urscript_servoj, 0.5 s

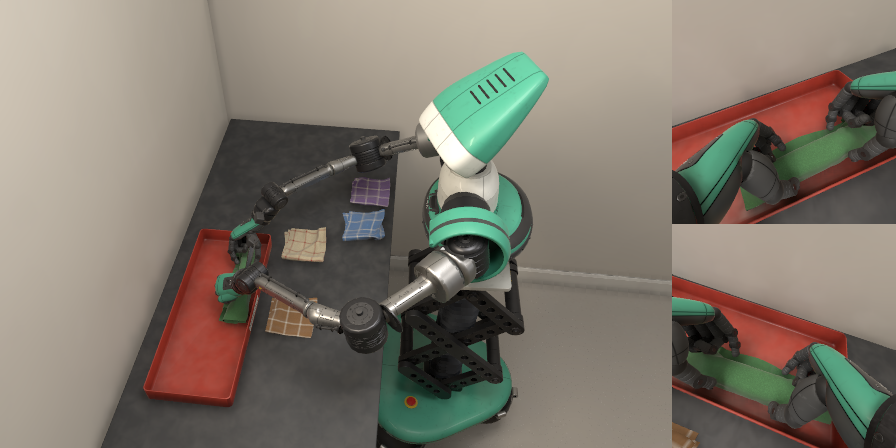R joints 66 10 -63 66 46 -59 59, 622 67 898, -12 41 -90, 99 0 -13, 28, tips 15 17 124, 15 77 125, 6 43 74, -10 40 66, -21 39 59. L joints 82 46 -90 78 84 -43 42, 619 170 899, -13 -40 -91, -99 0 14, 28, tips 15 -17 124, 15 -77 125, 7 -43 74, -10 -40 66, -22 -39 59. Torso joints 279. Base. Camera 229 1108 2229, 8 -67 -74, -99 -12 0
servoj([1.1496, 0.1826, -1.1000, 1.1458, 0.8007, -1.0384, 1.0221]) # right
rq_move(180) # right
set_thumb([0.015, 0.017, 0.124]) # right
set_index([0.015, 0.077, 0.125]) # right
set_middle([0.006, 0.043, 0.074]) # right
set_ring([-0.010, 0.040, 0.066]) # right
set_little([-0.021, 0.039, 0.059]) # right
servoj([1.4376, 0.8062, -1.5755, 1.3667, 1.4603, -0.7476, 0.7314]) # left
rq_move(180) # left
set_thumb([0.015, -0.017, 0.124]) # left
set_index([0.015, -0.077, 0.125]) # left
set_middle([0.007, -0.043, 0.074]) # left
set_ring([-0.010, -0.040, 0.066]) # left
set_little([-0.022, -0.039, 0.059]) # left
set_torso([0.279])
set_base([0.000, 0.000, 0.0000])

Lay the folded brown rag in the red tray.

servoj([1.2009, 0.2004, -1.0715, 1.2162, 0.7998, -1.1152, 1.0418]) # right
rq_move(181) # right
set_thumb([0.016, 0.017, 0.125]) # right
set_index([0.015, 0.076, 0.125]) # right
servoj([1.5038, 0.8413, -1.5500, 1.4269, 1.4580, -0.8068, 0.7591]) # left
rq_move(181) # left
set_index([0.015, -0.076, 0.125]) # left
set_ring([-0.010, -0.040, 0.065]) # left
set_little([-0.021, -0.040, 0.058]) # left
set_base([0.000, 0.000, -0.0001])
